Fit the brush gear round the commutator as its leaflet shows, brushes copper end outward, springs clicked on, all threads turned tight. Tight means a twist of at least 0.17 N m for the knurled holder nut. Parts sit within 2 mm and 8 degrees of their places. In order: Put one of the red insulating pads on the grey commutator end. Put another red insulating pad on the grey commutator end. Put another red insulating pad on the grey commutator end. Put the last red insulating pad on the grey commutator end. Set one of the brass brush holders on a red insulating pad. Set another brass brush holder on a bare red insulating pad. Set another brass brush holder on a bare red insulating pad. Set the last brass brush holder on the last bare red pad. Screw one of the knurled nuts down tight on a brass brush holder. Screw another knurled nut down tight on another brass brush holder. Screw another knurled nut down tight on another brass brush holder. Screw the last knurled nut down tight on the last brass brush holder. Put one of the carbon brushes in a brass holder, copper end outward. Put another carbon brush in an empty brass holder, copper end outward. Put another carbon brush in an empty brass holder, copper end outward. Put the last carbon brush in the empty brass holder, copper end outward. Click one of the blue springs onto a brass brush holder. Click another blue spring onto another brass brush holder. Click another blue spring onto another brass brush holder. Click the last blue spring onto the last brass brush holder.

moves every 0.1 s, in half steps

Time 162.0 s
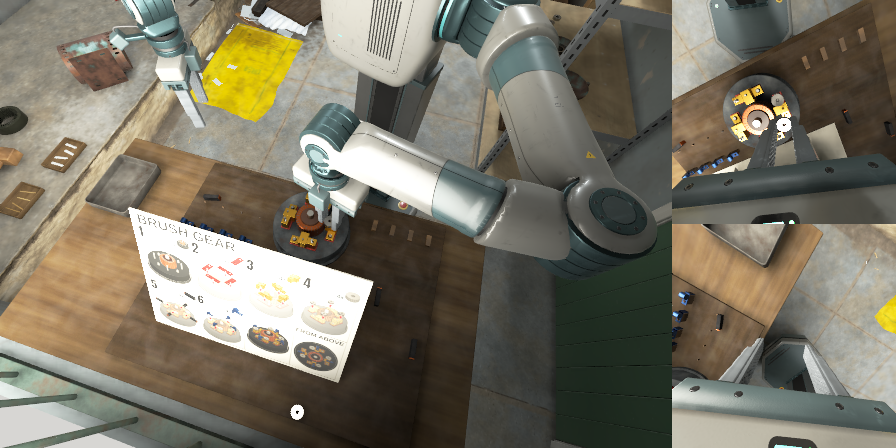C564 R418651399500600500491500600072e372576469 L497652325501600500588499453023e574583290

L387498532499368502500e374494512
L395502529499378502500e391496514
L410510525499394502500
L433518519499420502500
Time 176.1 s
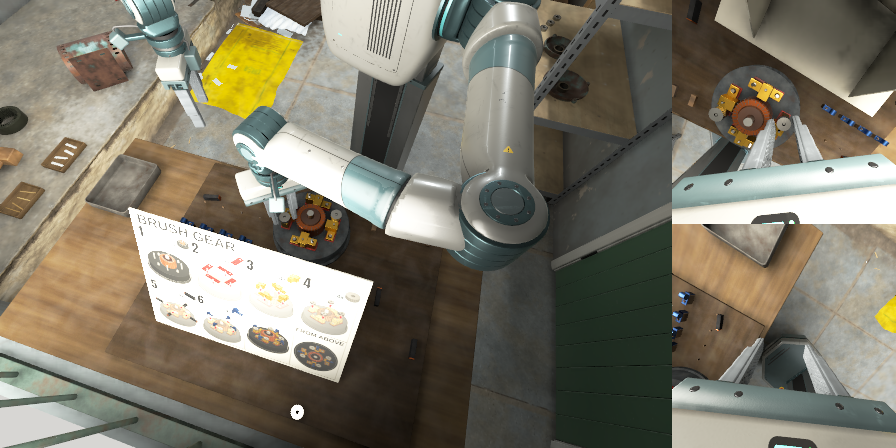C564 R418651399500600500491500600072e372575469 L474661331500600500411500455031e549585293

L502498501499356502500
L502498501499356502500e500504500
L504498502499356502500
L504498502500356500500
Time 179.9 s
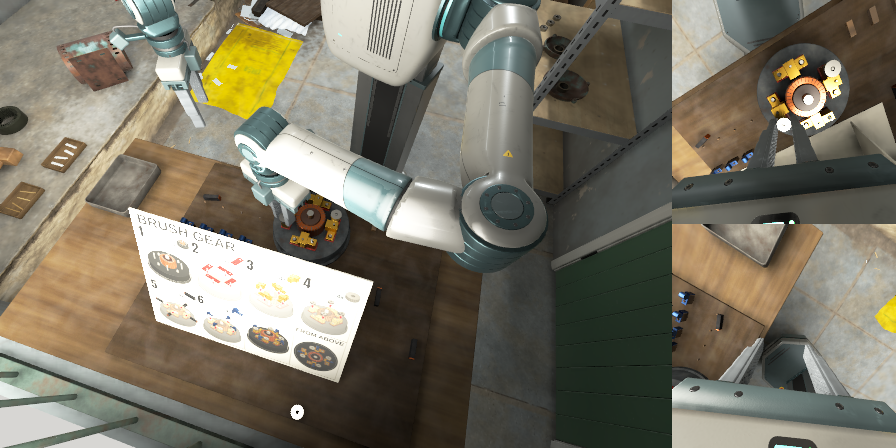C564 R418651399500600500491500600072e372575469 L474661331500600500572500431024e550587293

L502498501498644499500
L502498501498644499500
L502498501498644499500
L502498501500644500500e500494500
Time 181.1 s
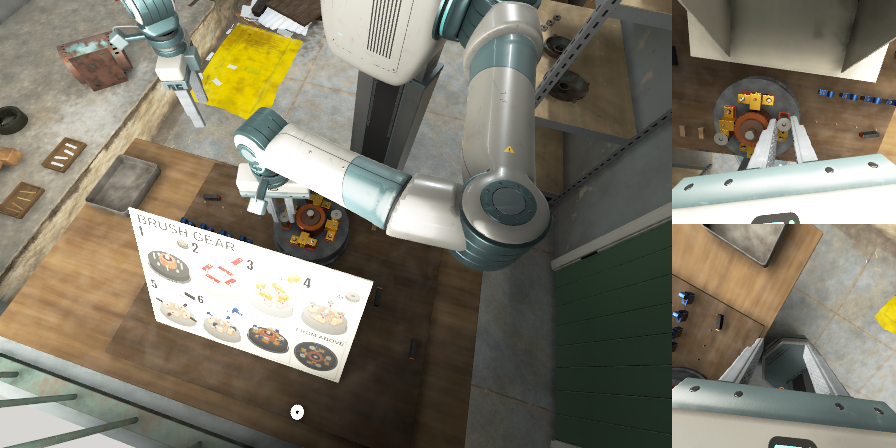C564 R418651399500600500491500600072e372575469 L474661331500600500401500512024e550585293

L504498502500644500500
L504498502500644500500e500496500
L504498502500644500500
L504498502500644500500
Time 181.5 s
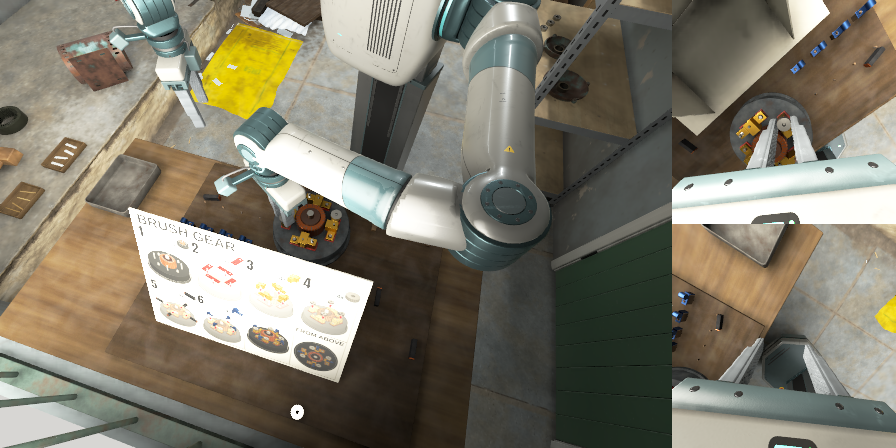C564 R418651399500600500491500600072e372575469 L474661331500600500442500582024e550584293

L504498502500644500500
L504498502500620500500
L504498502500576500500
hold
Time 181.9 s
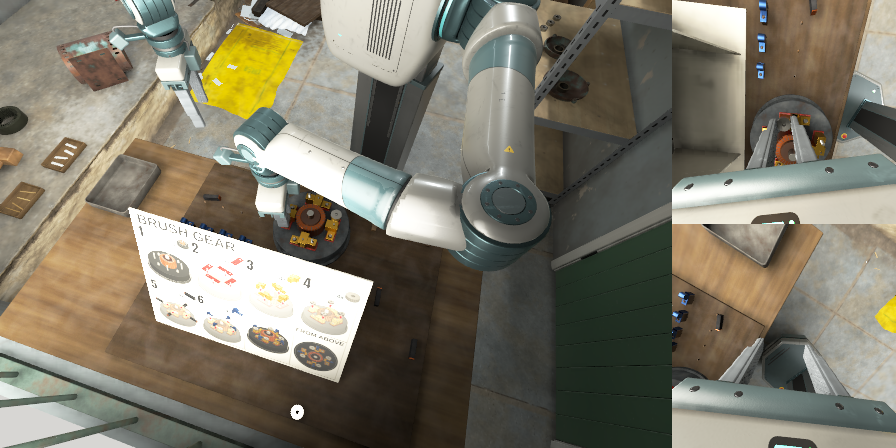C564 R418651399500600500491500600072e372575469 L474661331500600500505500600024e550585293

hold
hold
hold
L504498502500452500510e497494501
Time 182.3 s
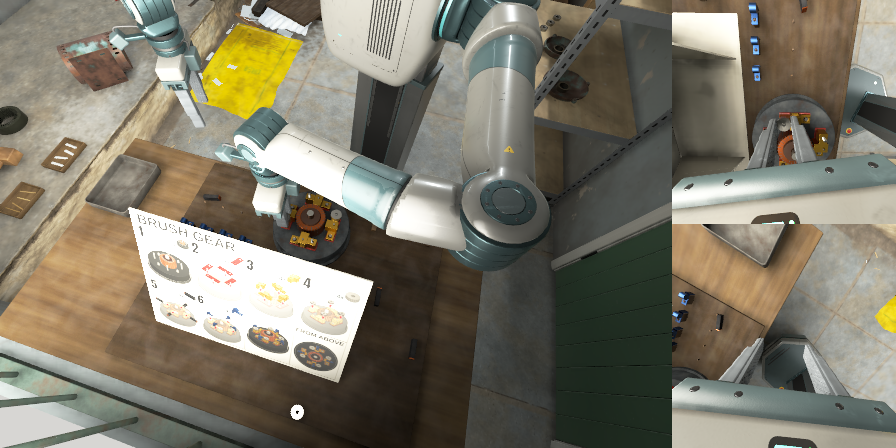C564 R418651399500600500491500600072e372575469 L474661331500600500514500599024e550585293

L504498502500406500507
L503496499500370500500
L502498501500360500500
L503498499500356500500
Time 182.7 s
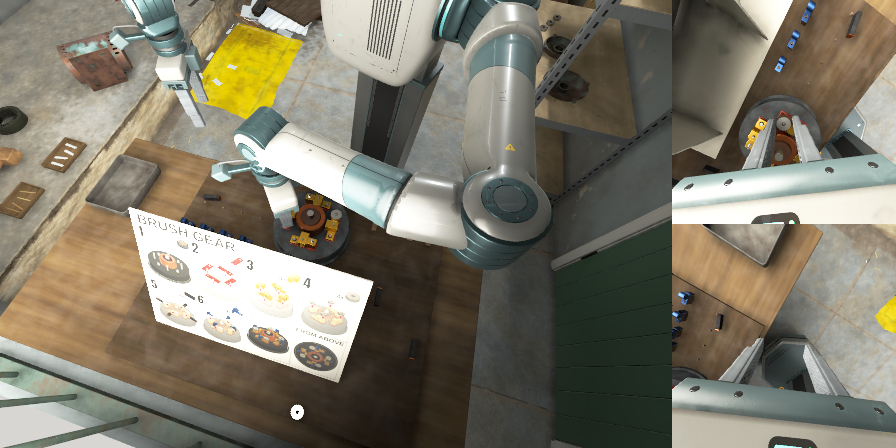C564 R418651399500600500491500600072e372576469 L474661331500600500464500593031e550584293

L502500501500356500500
L503498499499356502500e500504500
L502498501499356502500
L502498501499356502500
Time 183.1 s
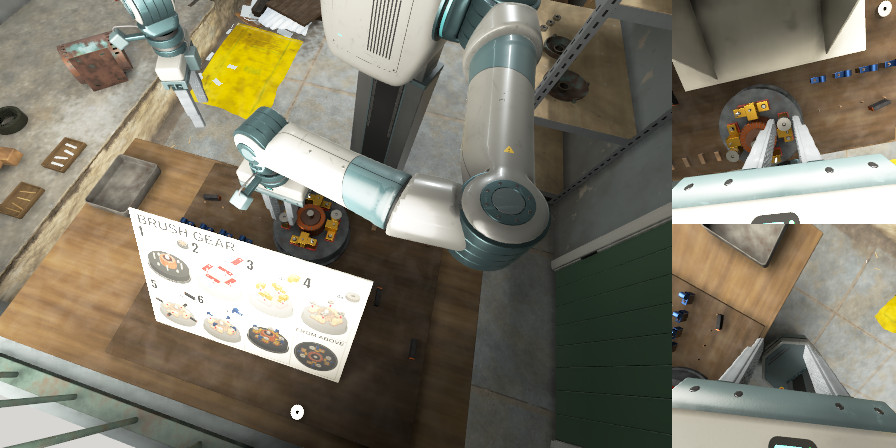C564 R418651399500600500491500600072e372575469 L474661331500600500403500526031e550585293

L504498502500356500500e497500501
L502498501500356500500
L502498501502356501500
L502498501501356503500
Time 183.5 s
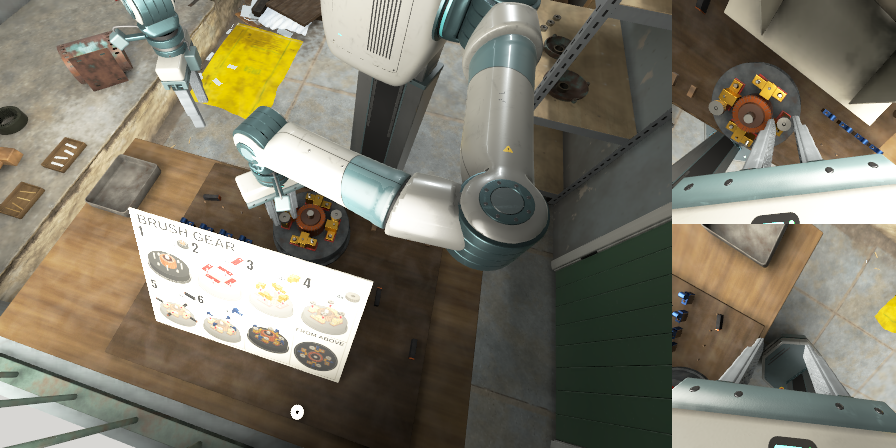C564 R418651399500600500491500600072e372575469 L474661331500600500416500446031e549585293

L504498500499356502500e505504498
L504500500500356500500
L502500501500356500500
L502498501500356500500e497502501
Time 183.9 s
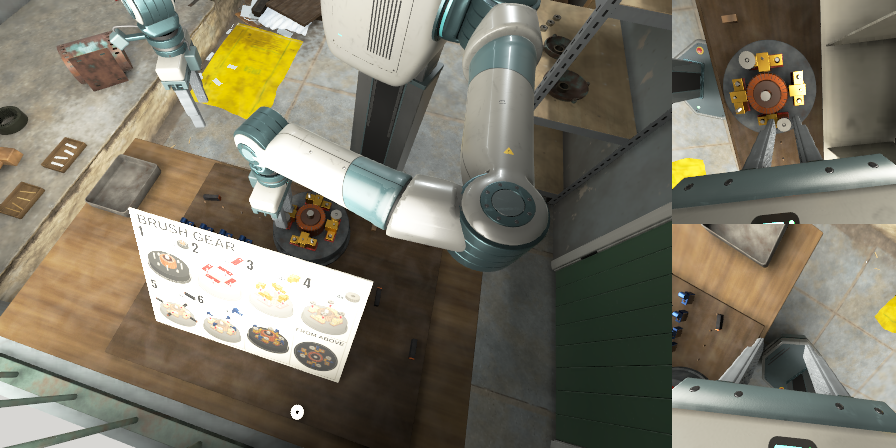C564 R418651399500600500491500600072e372575469 L474661331500600500484500401031e550586293

L502498501500356500500
L502498501499356502500
L504498502499356502500
L504498502499356502500e500504500
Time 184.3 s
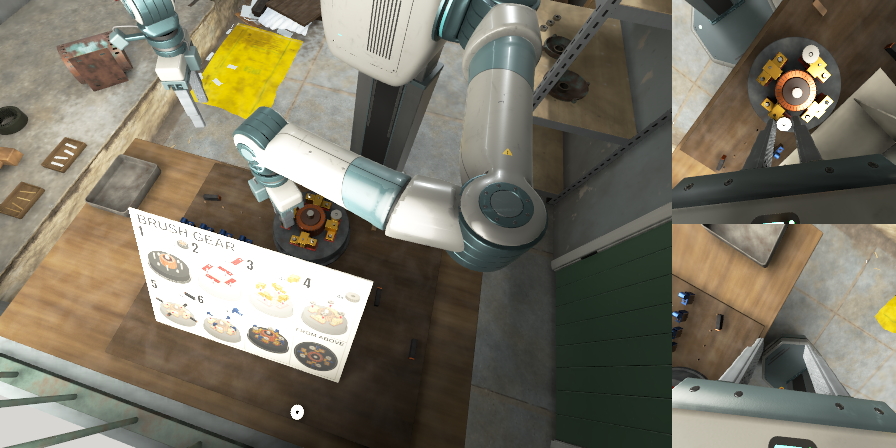C564 R418651399500600500491500600072e372575469 L474661331500600500563500422031e550586293

L504498502500356500500
L502498501500356500500
L502500501500356500500
L503500499500356500500e498500499
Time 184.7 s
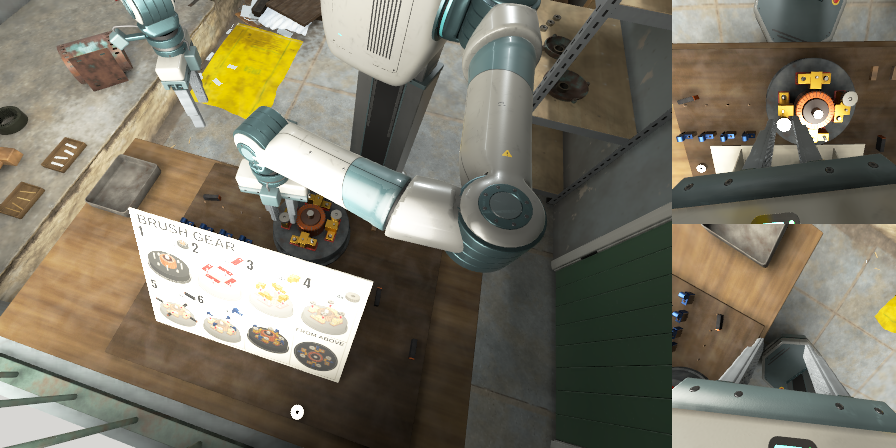C564 R418651399500600500491500600072e372575469 L474661331500600500599500484031e550587293

L503498499500364500500
L503498499500402500500
hold
hold
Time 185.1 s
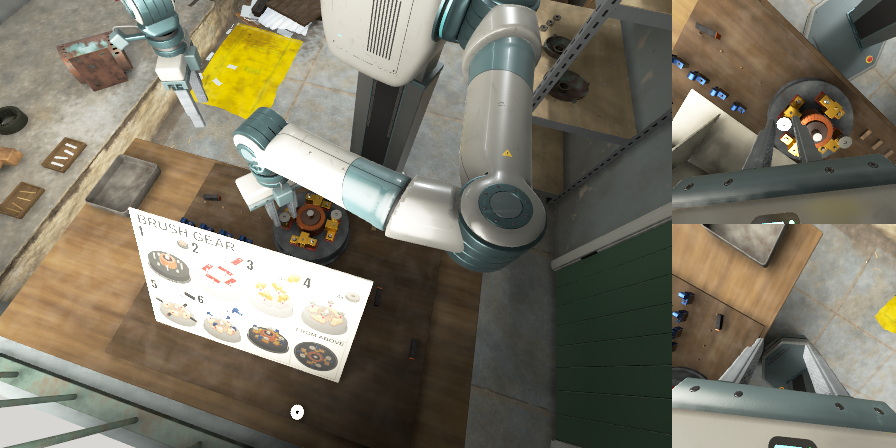C564 R418651399500600500491500600072e372576469 L474661331500600500585500553031e550587293

hold
hold
L504498502499500502500
hold
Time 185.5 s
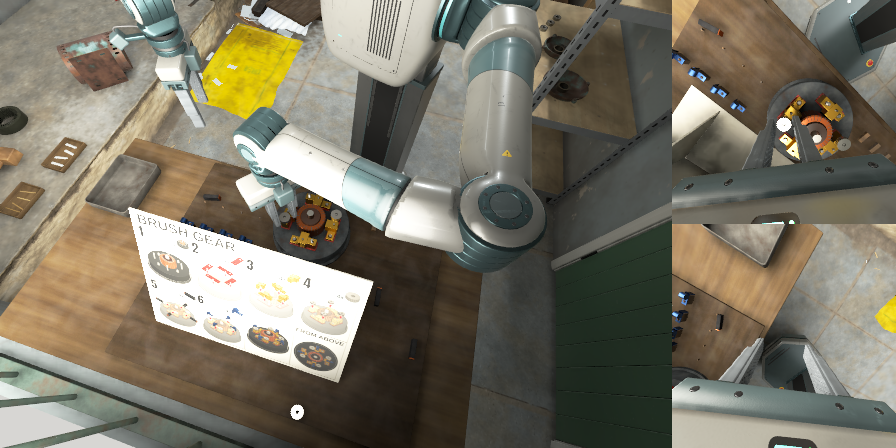C564 R418651399500600500491500600072e372576469 L474661331500600500584500555031e550587293

hold
hold
L502498501500546500469
L502498501500592500500
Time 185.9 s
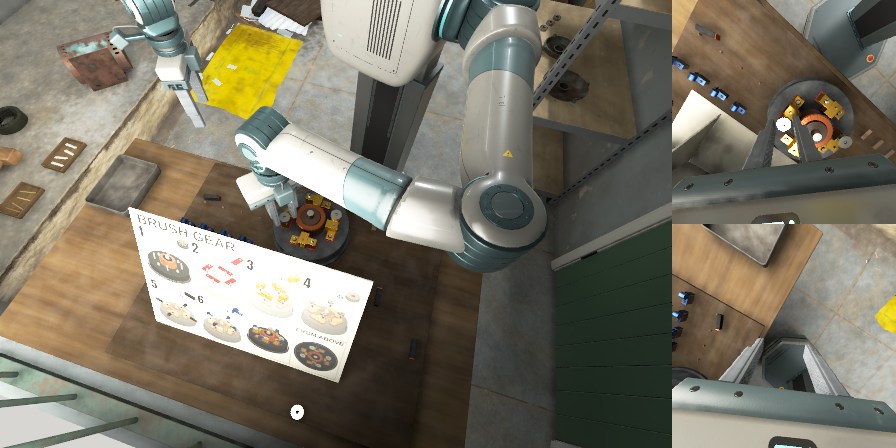C564 R418651399500600500491500600072e372576469 L474661331500600500590501544024e550587293

L502498501500628500500
L504498502501640498500
L504498502501644498500e498494499
L504498502498644499500
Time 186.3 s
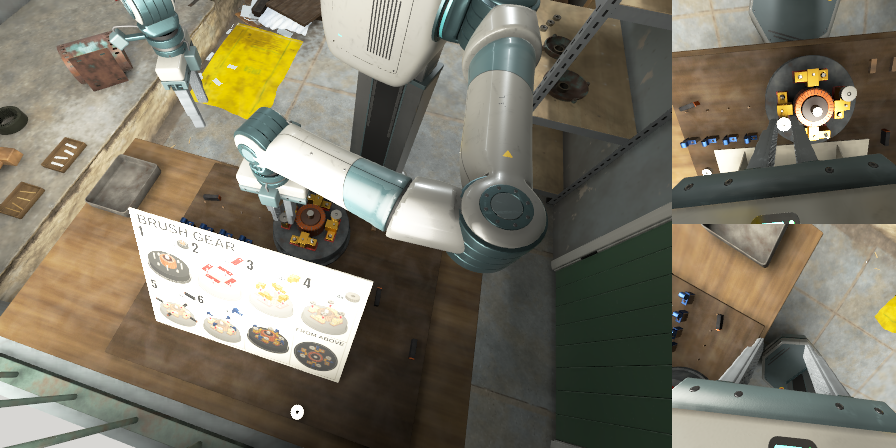C564 R418651399500600500491500600072e372576469 L474661331500600500594500467024e550587293

L504498502498644499500
L504498502498644499500
L504498502501644498500
L502498501501644498500
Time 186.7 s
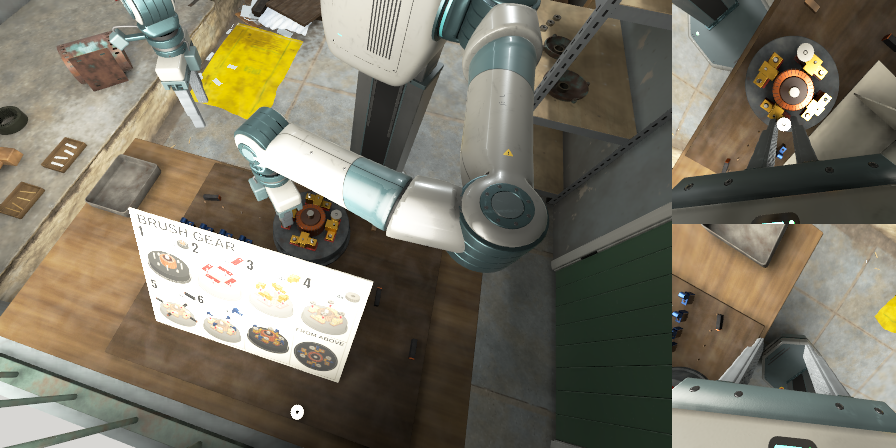C564 R418651399500600500491500600072e372575469 L474661331500600500548500412024e550586293

L502498501500644500500e500494500
L502498501500644500500
L502498501500644500500
L504498502500644500500
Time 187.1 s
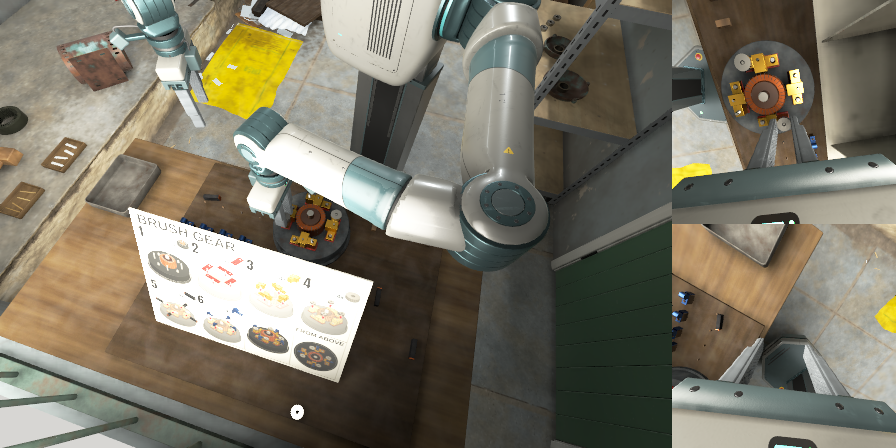C564 R418651399500600500491500600072e372575469 L474661331500600500467500406024e550585293

L504498502500644500500
L504498502500644500500e500496500
L504498502500644500500
L504498502500644500500
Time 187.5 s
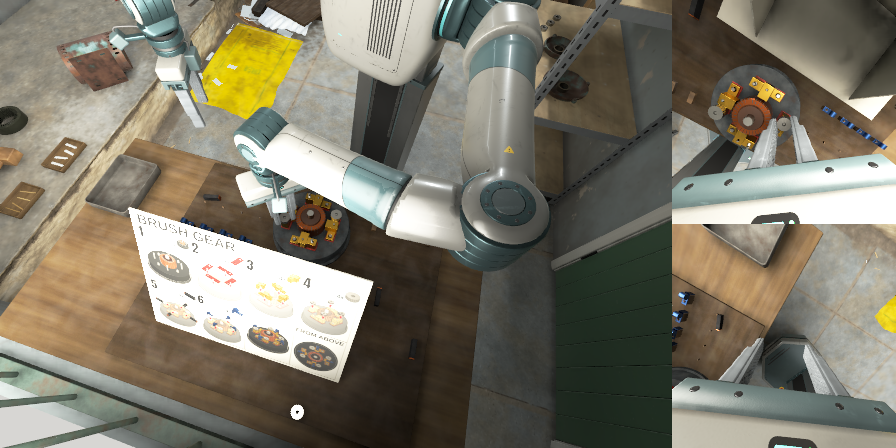C564 R418651399500600500491500600072e372575469 L474661331500600500408500461024e550585293

L504498502500644500500
L504498502500644500500
L502498501500644500500e497498501
L502498501500644500500
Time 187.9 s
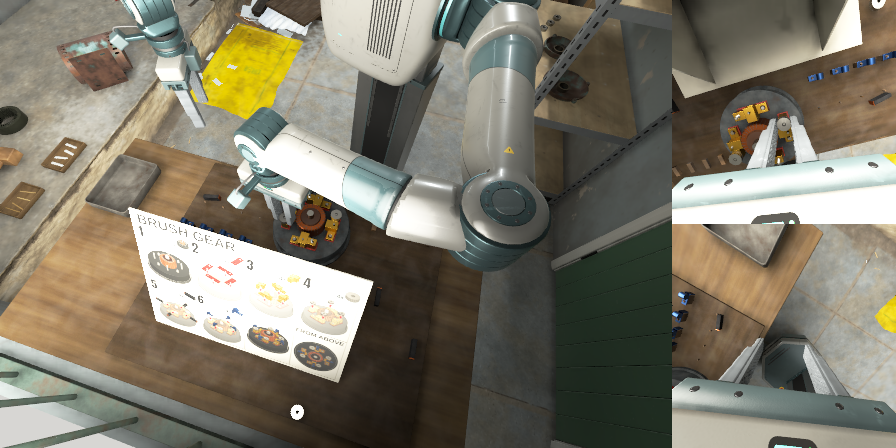C564 R418651399500600500491500600072e372575469 L474661331500600500414500551024e550585293

L502498501500646500500
L502498501500646500500
L504496502500644500500e500496500
L504496502500636500500
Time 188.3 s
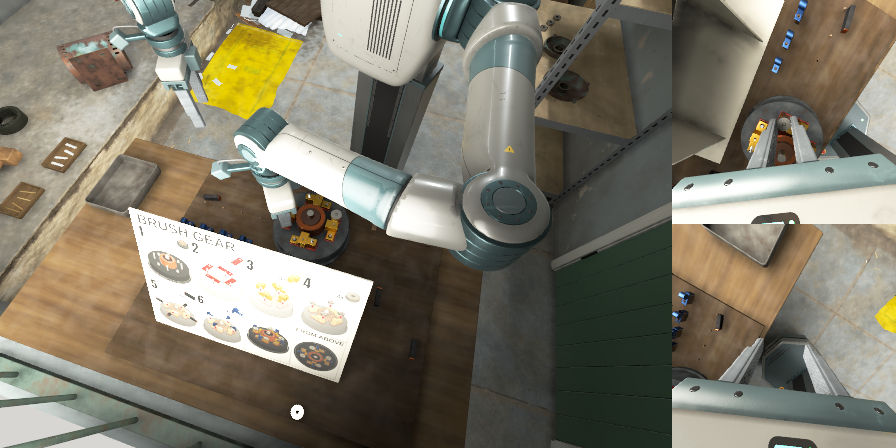C564 R418651399500600500491500600072e372575469 L474661331500600500480500598024e550585293

L504496502500598500500
hold
hold
hold
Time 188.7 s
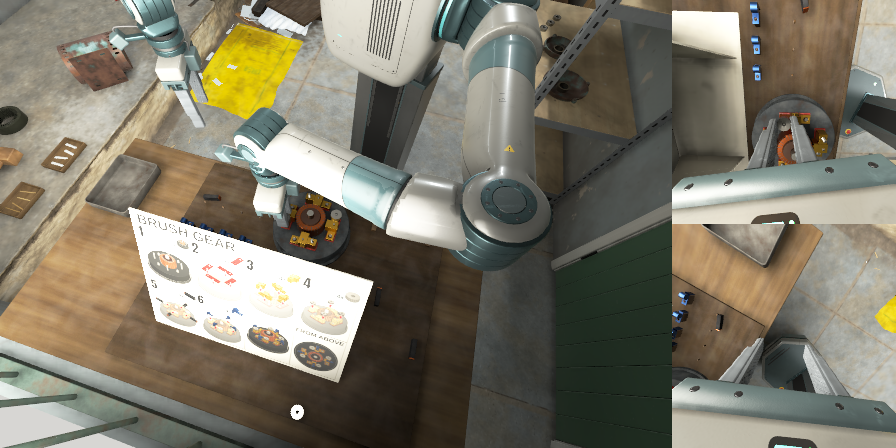C564 R418651399500600500491500600072e372576469 L474661331500600500513500599024e550584293

L502496501500502500500
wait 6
L502494501
hold
hold
L502494501500454500510
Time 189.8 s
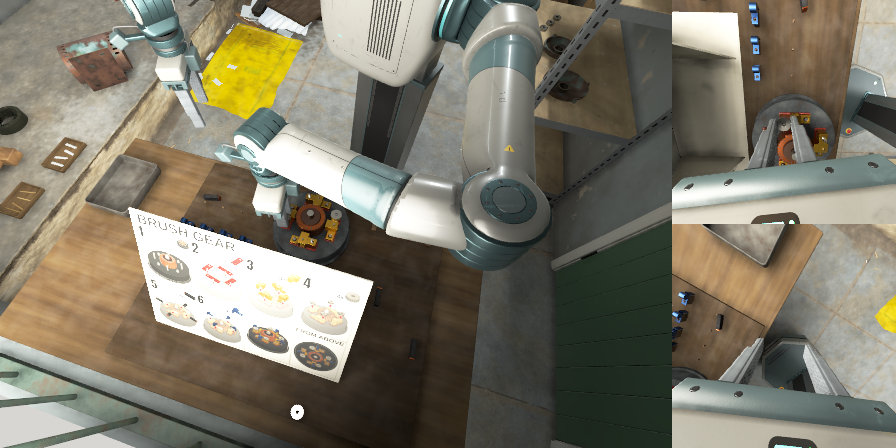C564 R418651399500600500491500600072e372576469 L474661331500600500514500599024e549584293

L502494501500406500507
L504498502500370500500e497498501
L504500502500360500500
L504500500500358500500
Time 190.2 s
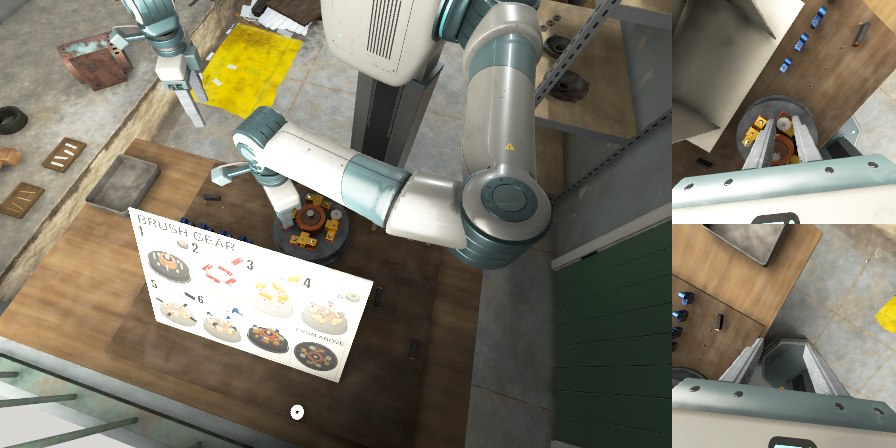C564 R418651399500600500491500600072e372576469 L474661331500600500445500584031e549584293

L502498501500358500500
L502500501500356500500
L502498501499356502500
L504498502499356502500e500502500
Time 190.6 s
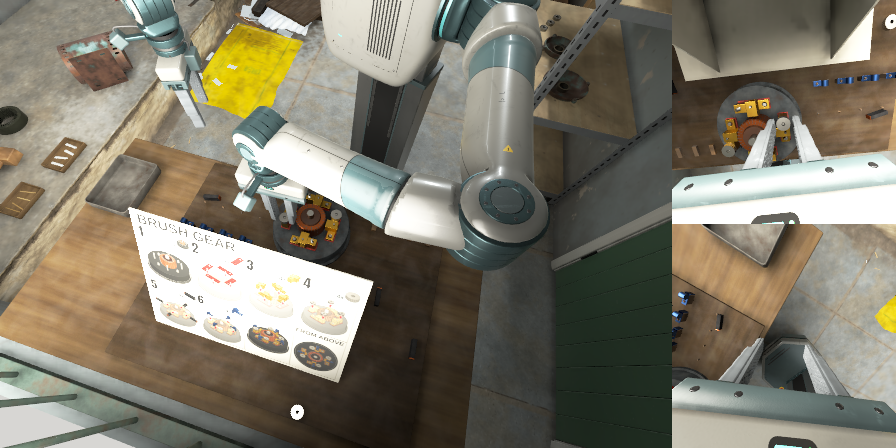C564 R418651399500600500491500600072e372576469 L473661331500600500403500526031e549585293

L504498500499356502500
L504498500500356500500
L502500501502356501500
L502498501502356501500e503502499
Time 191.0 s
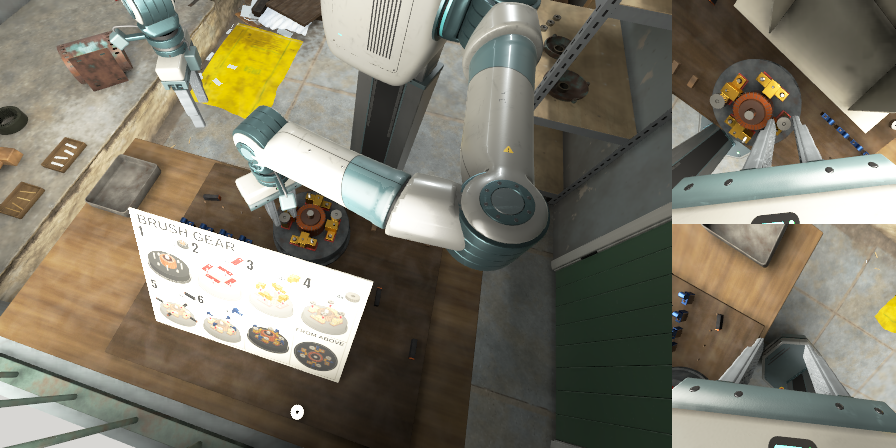C564 R418651399500600500491500600072e372575469 L474661331500600500416500446031e549585293

L502498501499356502500
L504498502500356500500
L504498502500358500500
L502498501500358500500
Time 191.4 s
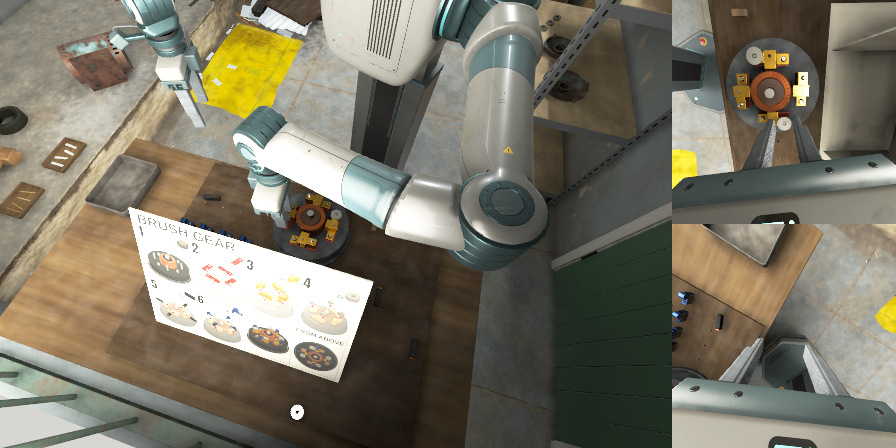C564 R418651399500600500491500600072e372575469 L474661331500600500494500400031e549585293

L503498499499356502500e503502499
L502500501499356502500
L504498502499356502500
L504498502500356500500e498504499
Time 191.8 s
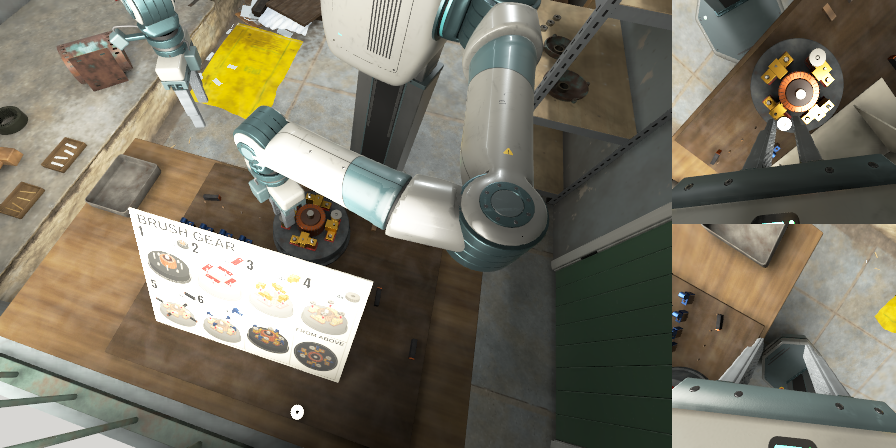C564 R418651399500600500491500600072e372575469 L474661331500600500570500428031e550586293

L502498501500356500500
L502498501500356500500
L502500501500364500500e501502498
L503498499500402500500
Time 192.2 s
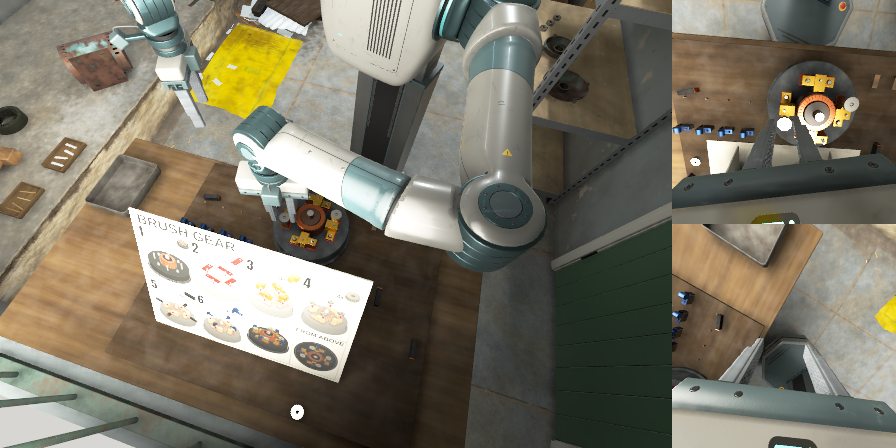C564 R418651399500600500491500600072e372575469 L474661331500600500600500492031e549586293

L503498499
hold
hold
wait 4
L504500502
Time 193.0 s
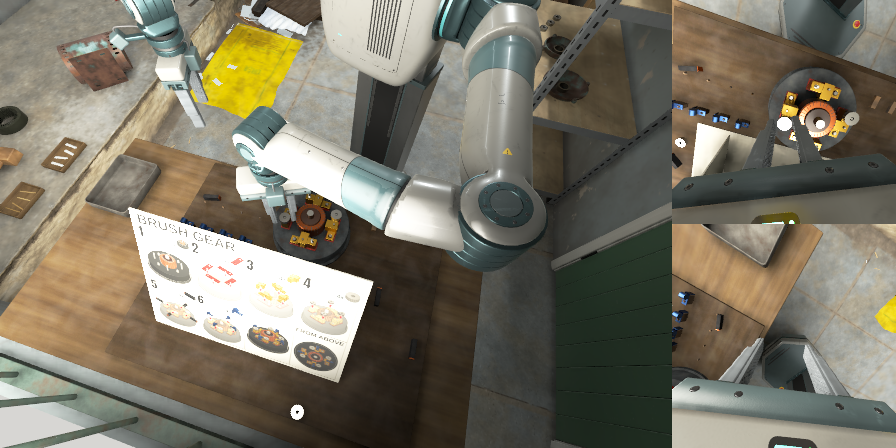C564 R418651399500600500491500600072e372575469 L474661331500600500599500515031e549586293

hold
hold
L504500500500542500469
L504500500500584500500
L504500502500618500500
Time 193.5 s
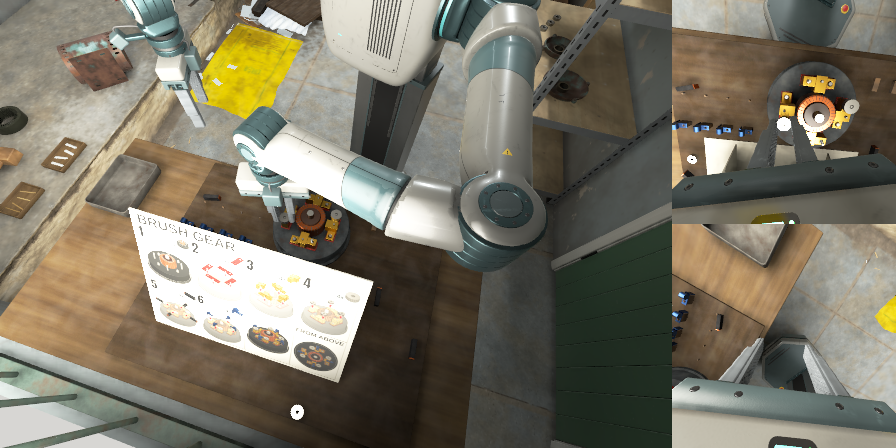C564 R418651399500600500491500600072e372575469 L474661331500600500599500487023e549586293

L502498501500628500500
L502498501500632500500e499496502
L502498501500632500500
L502498501500634500500
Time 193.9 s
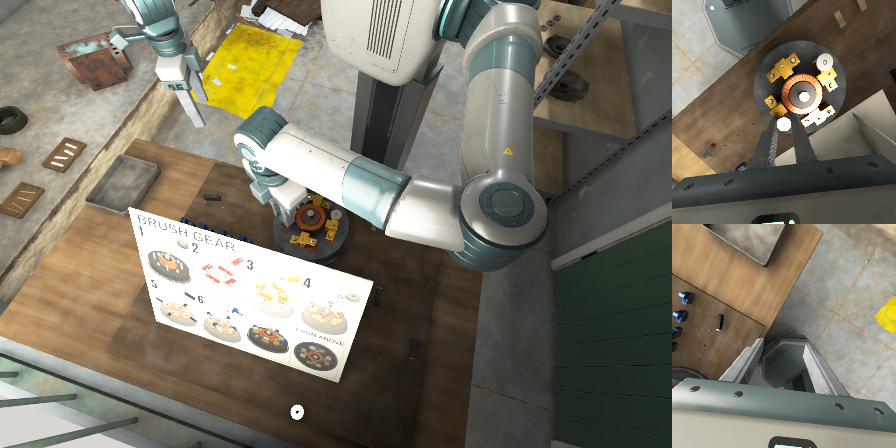C564 R418651399500600500491500600072e372575469 L474661331500600500563500423023e549586293

L502498501500632500500
L502498501500632500500
L502498501500632500500e500496500
L502498501500634500500
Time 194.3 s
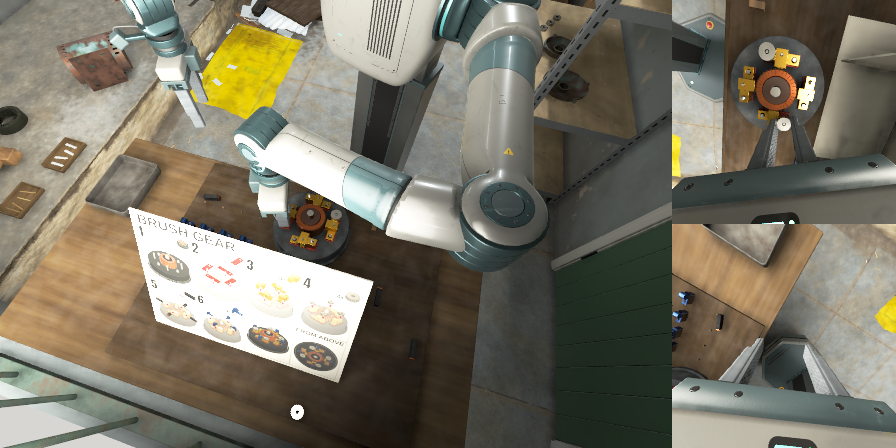C564 R418651399500600500491500600072e372575469 L474661331500600500501500400023e550586293

L502498501500634500500
L502498501500632500500
L502498501500632500500
L502498501500632500500e500496500
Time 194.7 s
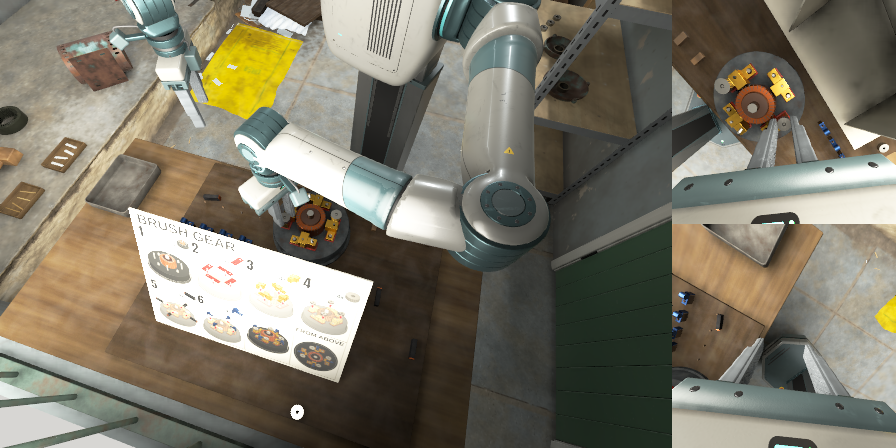C564 R418651399500600500491500600072e372575469 L474661331500600500425500434023e550585293

L502498501500632500500
L504498502500632500500
L504498502500632500500
L504498502500634500500
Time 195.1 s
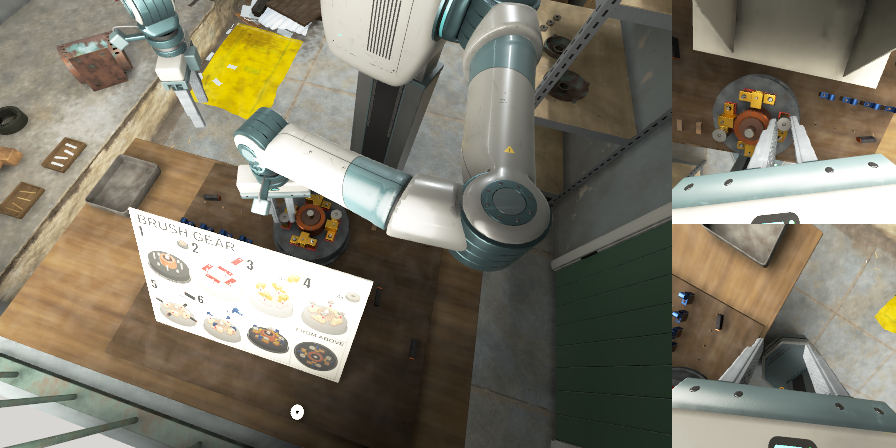C564 R418651399500600500491500600072e372575469 L474661331500600500400500505023e550585293

L504498502500634500500e497496501
L504498502500632500500
L504498502500632500500
L504498502500632500500
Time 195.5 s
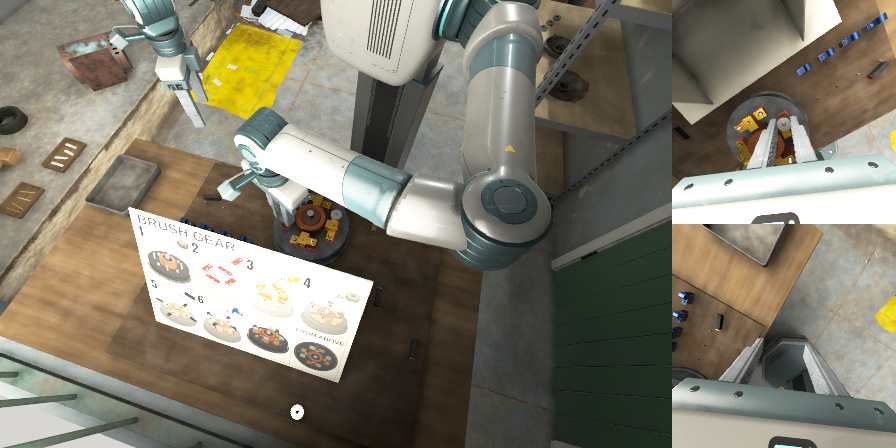C564 R418651399500600500491500600072e372575469 L474661331500600500431500573023e550584293

L502498501500626500500
L502498501500592500500
hold
hold
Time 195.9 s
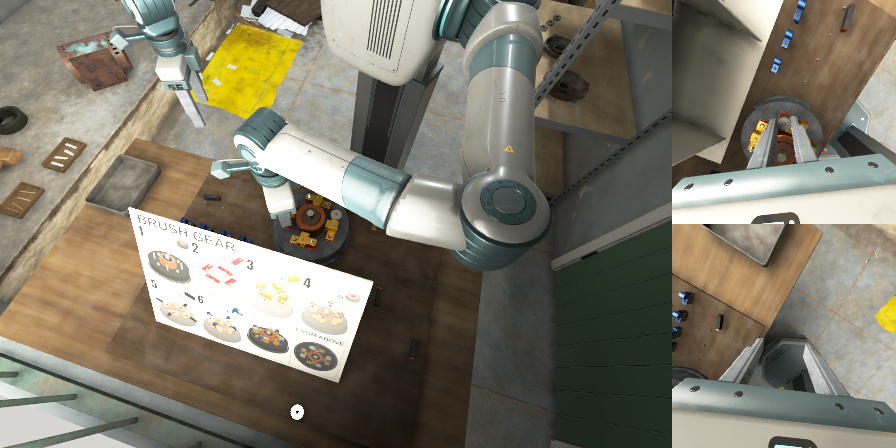C564 R418651399500600500491500600072e372575469 L474661331500600500471500596024e549585293

L502498501499508502500
hold
hold
hold
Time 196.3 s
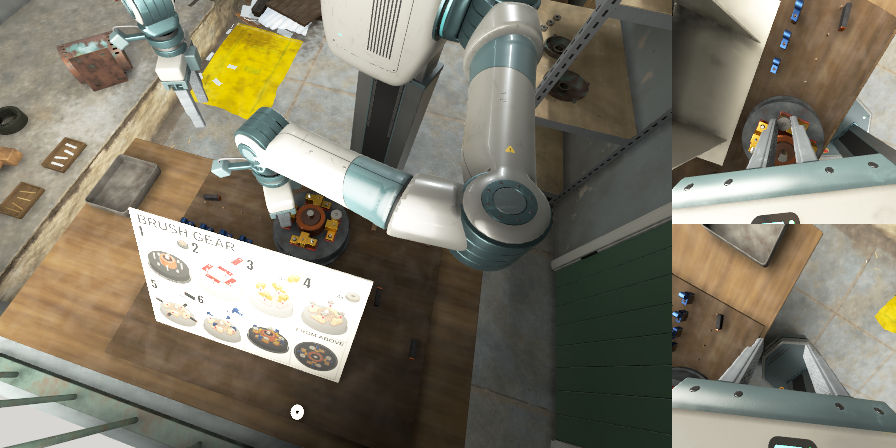C564 R418651399500600500491500600072e372575469 L474661331500600500474500597023e550585293

L504498502500546500500e500494500
L504498502500582500500
L504498502498578499500
L502498501500546500500
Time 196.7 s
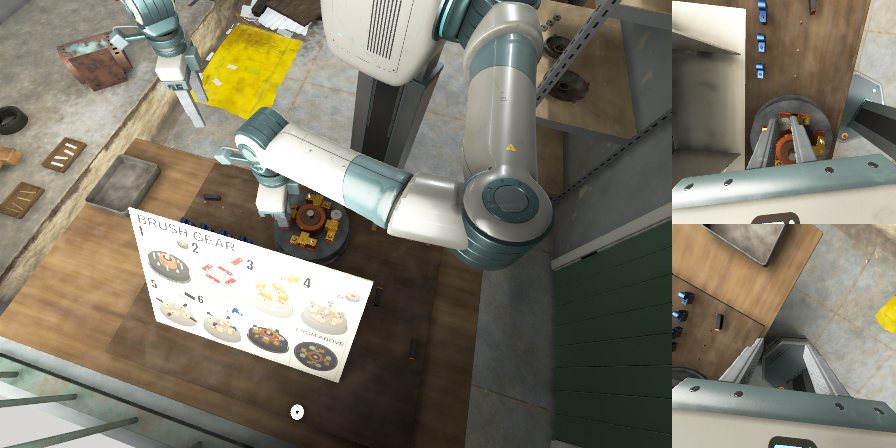C564 R418651399500600500491500600072e372575469 L474661331500600500509500600023e550584293

hold
hold
L502498501500504500500
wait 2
Le497484501
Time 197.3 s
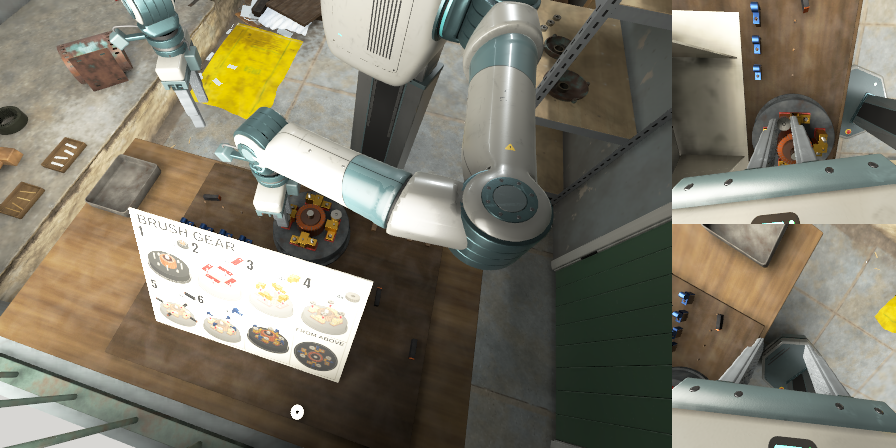C564 R418651399500600500491500600072e372575469 L474661331500600500512500599023e549584293

Le494452504
Le489424508
Le481408515
Le480406519
